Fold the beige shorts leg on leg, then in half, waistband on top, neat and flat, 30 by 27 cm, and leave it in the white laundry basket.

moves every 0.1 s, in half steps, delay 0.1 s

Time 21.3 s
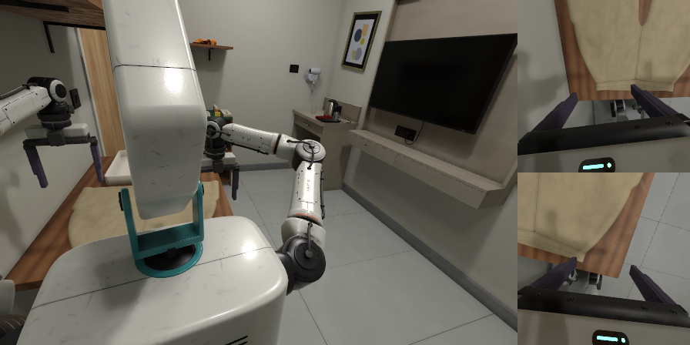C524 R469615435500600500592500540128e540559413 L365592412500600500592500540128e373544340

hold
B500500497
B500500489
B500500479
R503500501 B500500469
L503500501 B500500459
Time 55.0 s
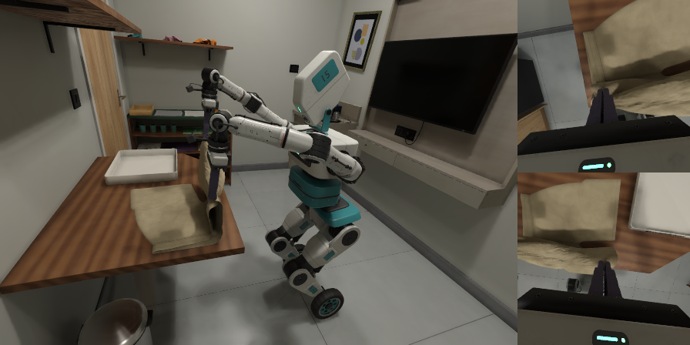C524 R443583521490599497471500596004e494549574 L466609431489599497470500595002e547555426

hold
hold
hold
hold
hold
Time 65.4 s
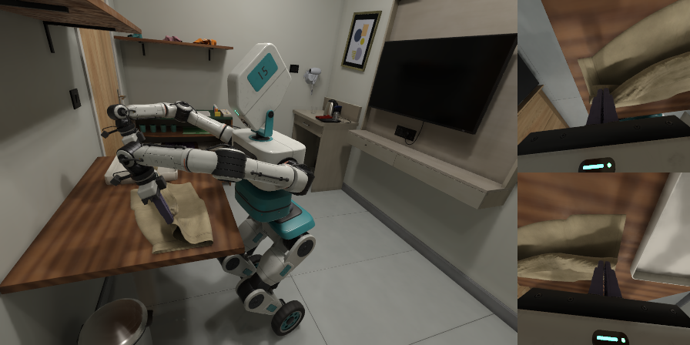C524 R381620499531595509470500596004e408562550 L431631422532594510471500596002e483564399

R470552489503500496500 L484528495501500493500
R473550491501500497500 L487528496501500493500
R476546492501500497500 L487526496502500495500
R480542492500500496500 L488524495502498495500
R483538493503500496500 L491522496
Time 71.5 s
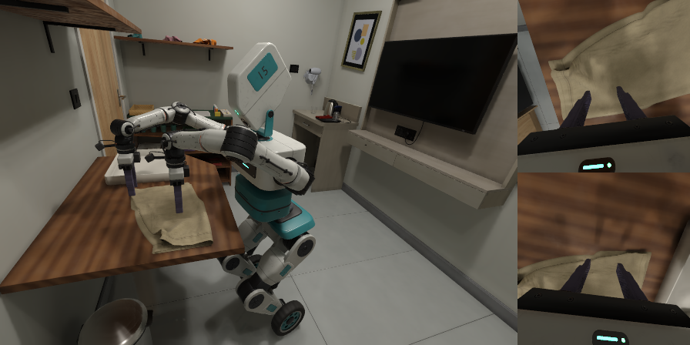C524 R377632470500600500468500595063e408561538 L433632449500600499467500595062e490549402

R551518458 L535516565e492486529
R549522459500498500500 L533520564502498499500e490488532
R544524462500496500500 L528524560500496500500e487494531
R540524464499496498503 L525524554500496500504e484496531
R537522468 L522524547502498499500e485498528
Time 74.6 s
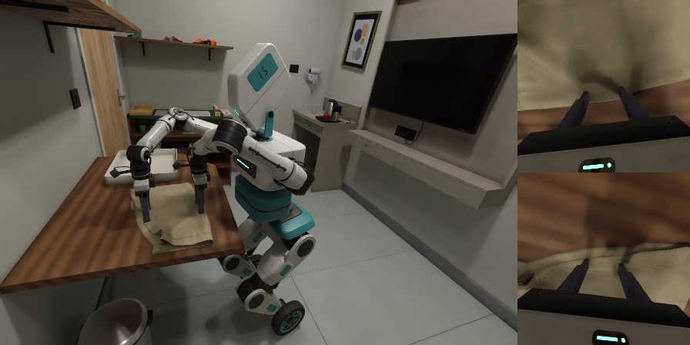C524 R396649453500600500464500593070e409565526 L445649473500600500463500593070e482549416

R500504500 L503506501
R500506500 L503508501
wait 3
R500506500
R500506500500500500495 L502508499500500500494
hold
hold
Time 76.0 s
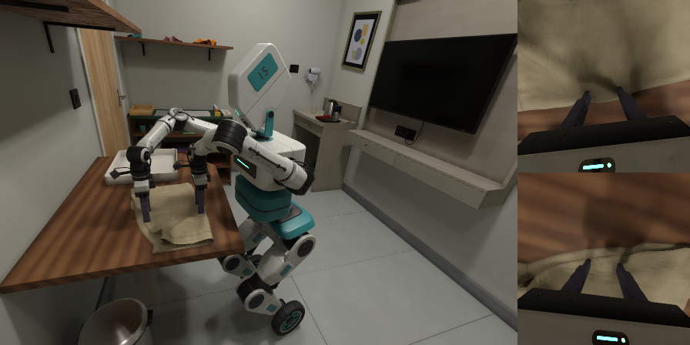C524 R396650453500600500464500593062e409566525 L445649473499600500463500593064e482549416

R499508503500500500494 L502508499499500498494
hold
R500506500499500498494 L502508499500500500494
hold
R500508500502500499494 L504508498499502498494
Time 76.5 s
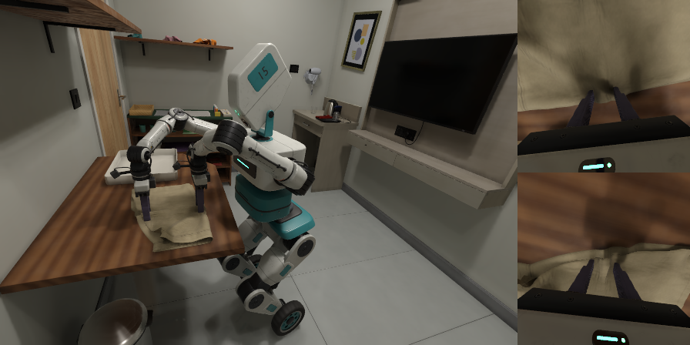C524 R396650453500600500464500593047e409566526 L445650473499600501463499593047e482549416

hold
R498508501500500500494 L502508499499500498494
hold
R499508503500500500497 L502508499499500498497
hold
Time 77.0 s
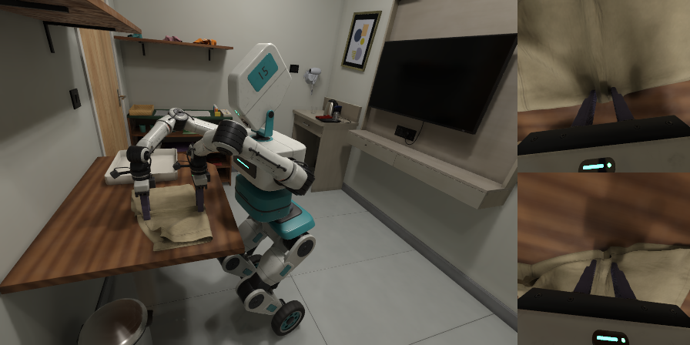C524 R396650453500600500464500593036e409566525 L445650473499600500463499593036e482549416

R500510500500500500496 L502508499499500498496
R500508500
R500508500502500499494 L502508499500500500494
hold
R498508501500500500493 L502508499499500498493
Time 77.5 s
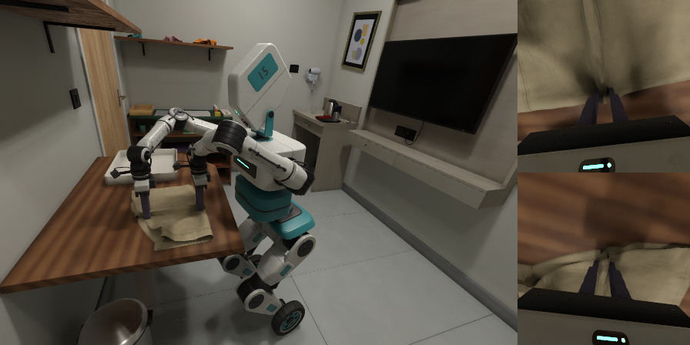C524 R396650453500600500464500593025e409566525 L445650473499600501463499593025e482549416

hold
R498510501499500498494 L502508499499500498493
hold
R500510500502500499494 L502510499500500500495
L502508499
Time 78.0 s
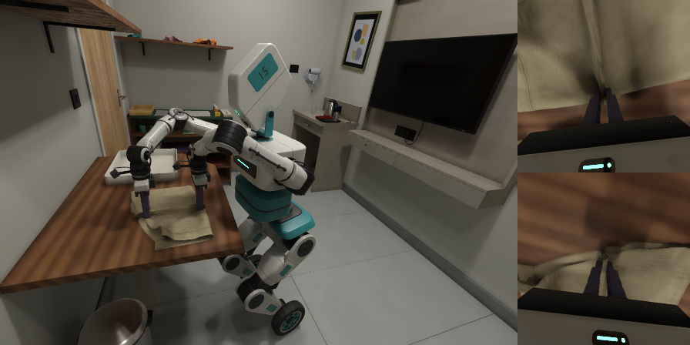C524 R396650453500600500463501593014e409566526 L445649473500600500463500593013e482549416

R500510500500500500495 L502508499499500498495
R500508500499500498495 L500508500499500498495
hold
R499510498500500500500
L503510501
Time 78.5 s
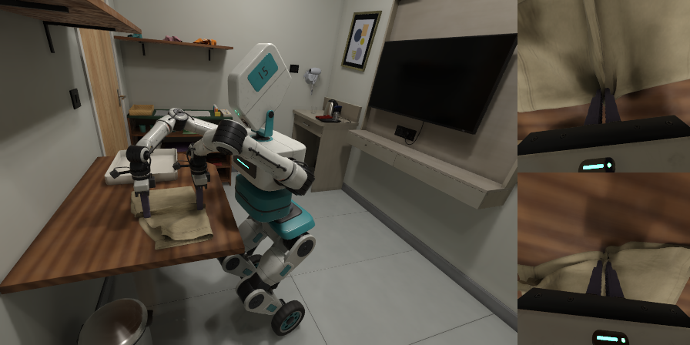C524 R396649454501600500463500593009e409566525 L445649473500600500463500593007e482549416

R500508500
hold
hold
R499498498 L502498499
R500486500 L503486501
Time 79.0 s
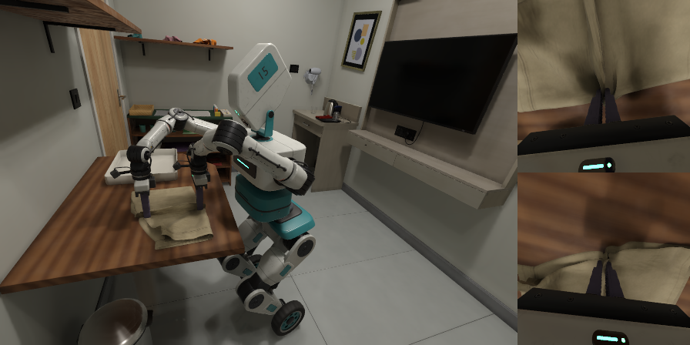C524 R396649454500600500463500593009e409565525 L445649473499600500463500593007e482549416

R499476498 L501478502
R499468498 L501470502
R499464498 L500464500502502499500
R500462500 L500462500
R498462501 L502462499
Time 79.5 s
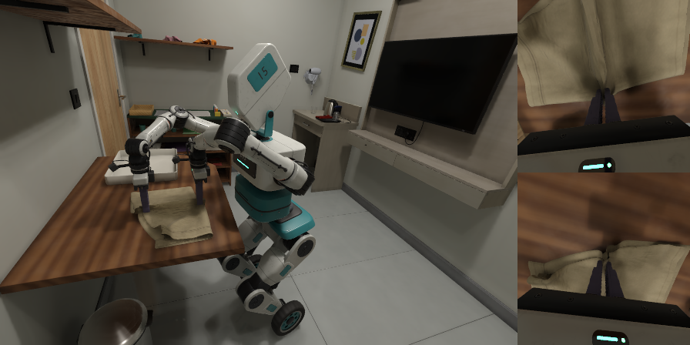C524 R396642453500600500463500593009e410563526 L445642473500600500464500593007e484547415

R498460501 L500460500e514482502
R500460500 L500460500
R500460500 L501460502
R499460498 L503462501
R500462500 L500464500
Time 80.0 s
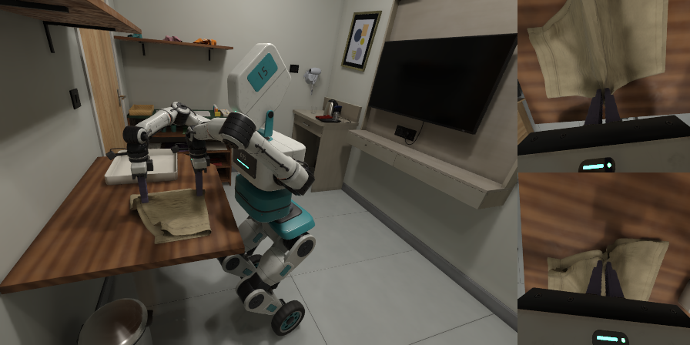C524 R396631454500600500463500593009e411559527 L445631473500600500464500593007e488543414

R500466500e508482503 L500466500
R498468501e509482500 L502468499
R497472499499500498500 L500472500
R499476498 L500476500
R500486500 L501486502
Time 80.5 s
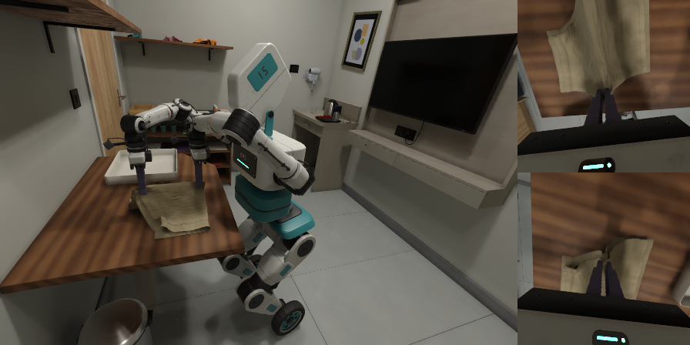C524 R396622454501600500463501593009e413555527 L445622473500600500464500593007e490541414

hold
hold
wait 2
R498494501 L502496499
R498484501e501482502 L502486499e501482502
R500472500e501468502 L501472502e499468503
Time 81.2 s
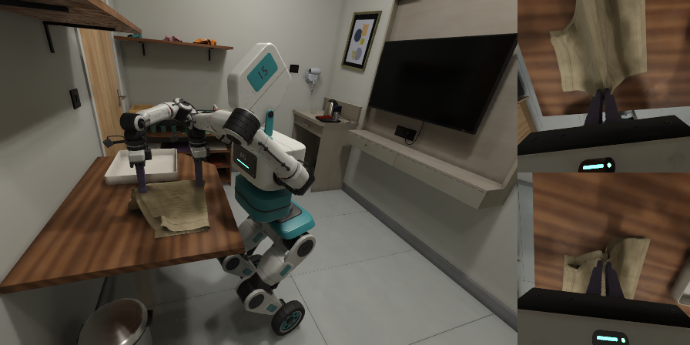C524 R396620454501600500463501593009e414554527 L445620473500600500464500593007e491540414

R502462499e500460500 L501462502e499460503
R499454498e502458499 L500454500e501458502
R499448498e502456499 L500450500e500458500
R500452500e503456501 L501452502e500458500
R500458500e501458502 L502456499e500460500
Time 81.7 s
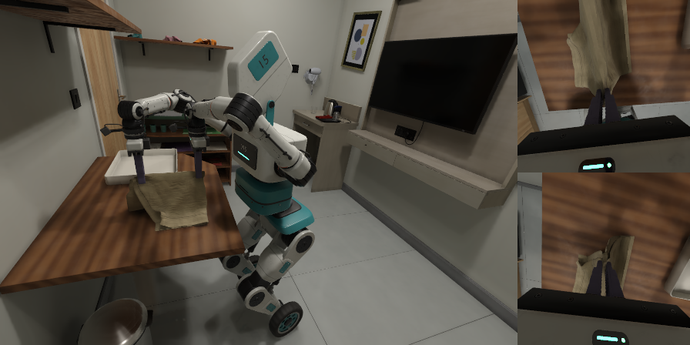C524 R396609454501600500463501593009e414544527 L445609473500600500464500593007e491529414

R500460500e500460500 L502458499e500460500
R500458500e500460500 L500460500e498460501
R498458501e500458500 L501460502e498460501
R498458501e500458500 L501460502e498460501
R499460498e500458500 L502460499e500460500
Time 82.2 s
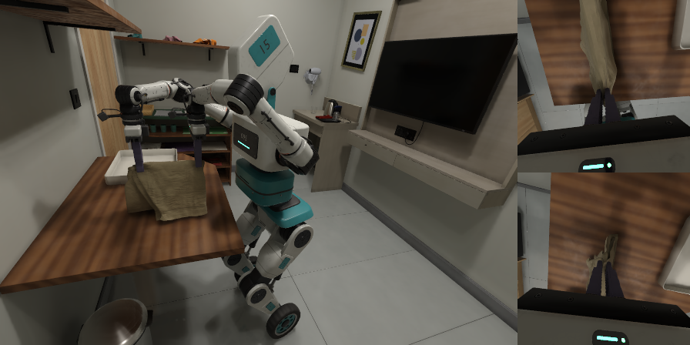C524 R396597454501600500463501593009e414532527 L445597473500600500464500593007e491518414

R499462498e500460500 L502462499e500460500
R500460500e500460500 L500460500e498460501
R500458500e499458503 L501458502e498460501
R500456500e501458502 L501456502e500458500
R500460500e500460500 L502462499e500460500
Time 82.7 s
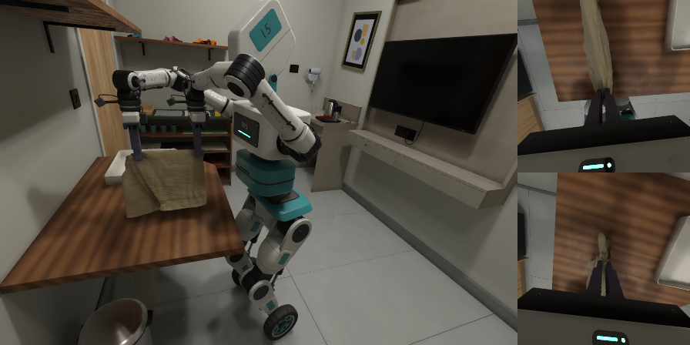C524 R396586454501600500463501593009e414521527 L445586473500600500464500593007e491506414

R500470500e498462501 L502470499e497464499
R498484501e498474501 L500482500e496474500
Re498490501
R499498498
hold
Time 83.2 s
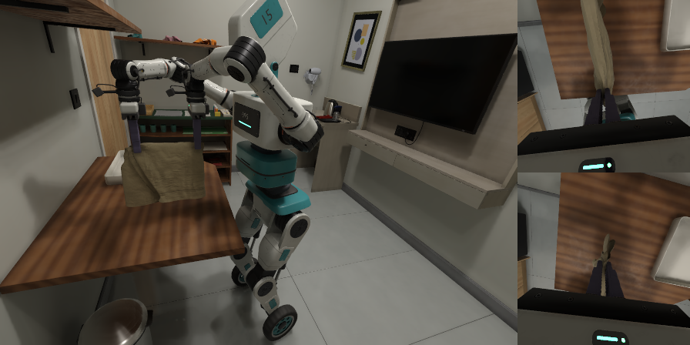C524 R396580454501600500463501593009e414513527 L445579473500600500464500593007e491498414

hold
hold
hold
hold
hold
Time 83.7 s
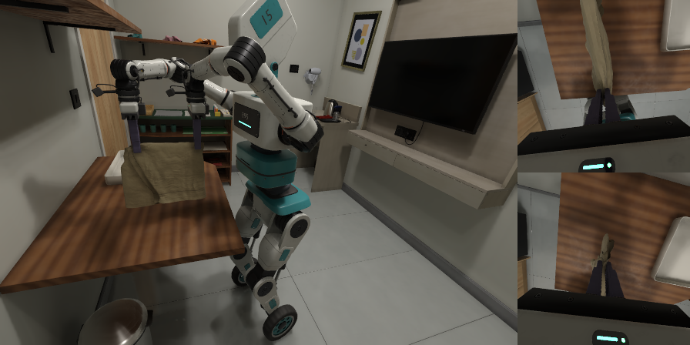C524 R396580454501600500463501593009e414513527 L445579473500600500464500593007e491498414

hold
hold
hold
hold
hold
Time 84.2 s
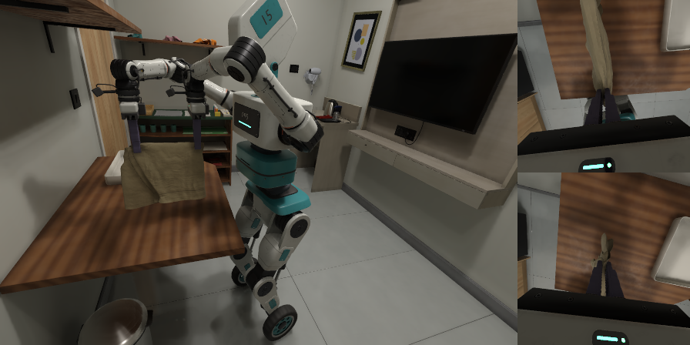C524 R396579454501600500463501593009e414513527 L445579473500600500464500593007e491498414

hold
hold
hold
hold
hold
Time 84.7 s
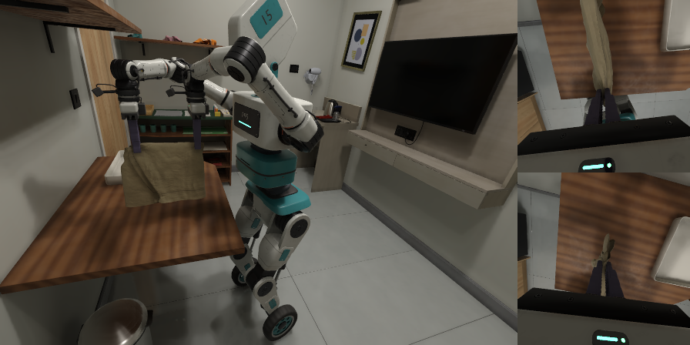C524 R396579454501600500463501593009e414513526 L445579473500600500464500593007e491498414

hold
hold
hold
hold
hold
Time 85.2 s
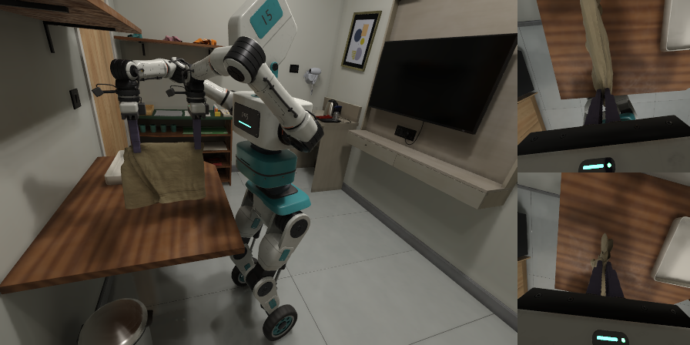C524 R396579454501600500463501593009e414513526 L445579473500600500464500593007e491498414

hold
hold
hold
hold
hold
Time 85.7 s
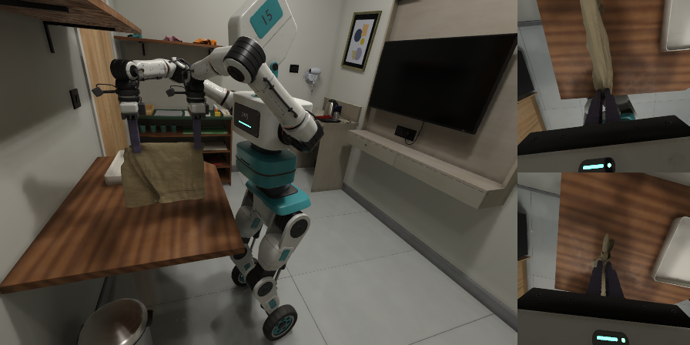C524 R396579454501600500463501593009e414513526 L445579473500600500464500593007e491498414

hold
hold
hold
hold
hold
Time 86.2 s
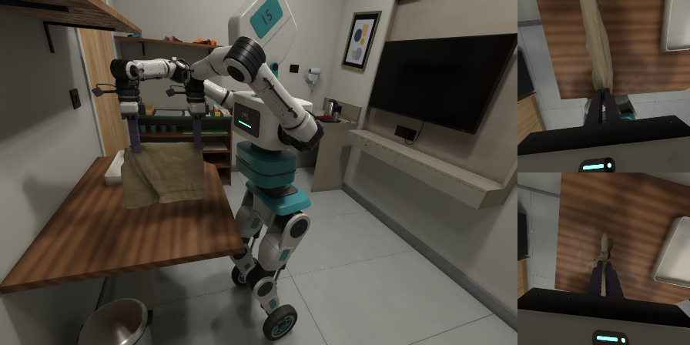C524 R396579454501600500463501593009e414513526 L445579473500600500464500593007e491498414

hold
hold
hold
R499498503499508503500 L505498493500508500500
R498496505499514503500 L510496484500514500500
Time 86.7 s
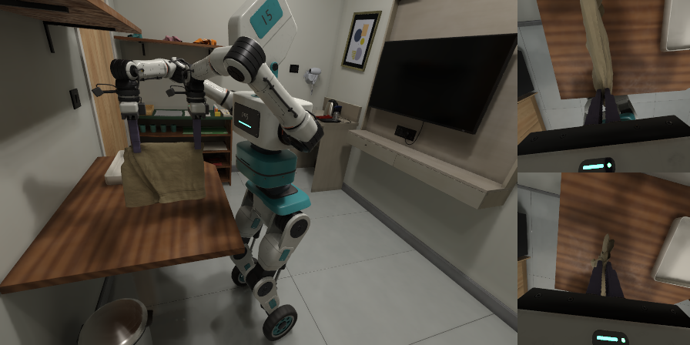C524 R396579454501600500463501593009e414513526 L445579473500600500464500593007e491498414

R499494507500516500500 L510496479499516498500
R499494507500518500500 L509496478499516498500
R500496509501518502500 L511496477500518500500
R500496509501520502500 L511496474500520500500
R500496509501522502500 L511496472499522498500
